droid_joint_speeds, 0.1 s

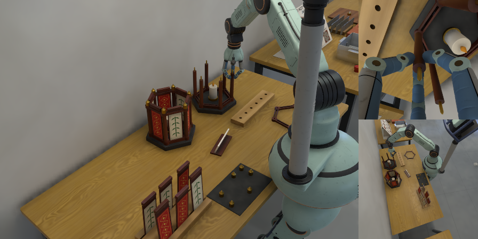R joints 29 48 81 3 47 -35, 515 -291 166, 0 0 -100, 100 6 0, 12, tips 0 -14 145, 14 7 146, -10 6 146. Torso joints 321. Base. Camera -372 1038 1069, 55 -59 -59, -75 -66 -4

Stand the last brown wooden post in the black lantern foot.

[0.00, 0.00, -0.01, 0.00, 0.00, 0.00, 1.00, 0.000, -0.093, 0.055, 0.141, 0.084, 0.101, -0.125, 0.043, 0.073, 0.000, 0.000, 0.000, 0.00]
